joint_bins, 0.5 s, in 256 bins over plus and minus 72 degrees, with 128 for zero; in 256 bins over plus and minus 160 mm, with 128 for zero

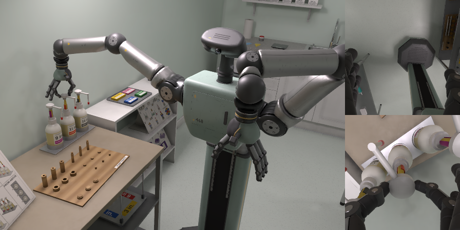R joints -6 122 -51 51 -58 61 74, 203 -856 275, 4 0 -100, 95 -30 4, 33, tips 0 -27 144, 23 78 145, 0 24 146, -23 83 143. L joints 163 34 -133 113 -78 54 -119, 425 233 421, 0 0 -100, 0 -100 0, 126, tips 0 76 145, 23 -74 147, 0 -74 147, -23 -74 147. Torso joints 713. Base. Camera 1174 481 940, -75 -49 -44, -56 82 5

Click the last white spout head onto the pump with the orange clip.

128 126 128 128 129 126 128 38 128 128 128 128 128 128 128 128 128 128 128 128 128 128 128 128 128 128 128 255 128 128 128 128 128 128 128 128 128 128 128 128 128 128 128 128
